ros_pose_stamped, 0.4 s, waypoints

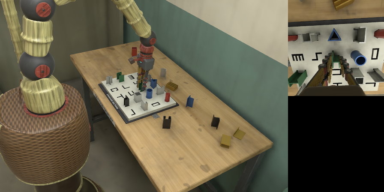R 530 125 56, -7 0 -100, 12 -99 -1, 21. Base. Camera 70 -939 876, 32 72 -61, 93 -37 4
pose: {position: {x: 0.5301, y: 0.1253, z: 0.0565}, orientation: {x: -0.998, y: -0.061, z: 0.033, w: 0.003}}
gripper: {position: 0.0211}
base: {forward: 0.0000, left: 0.0000, turn_left: 0.000}

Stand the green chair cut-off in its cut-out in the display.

pose: {position: {x: 0.5295, y: 0.1246, z: 0.0558}, orientation: {x: -0.998, y: -0.061, z: 0.034, w: 0.003}}
gripper: {position: 0.0363}
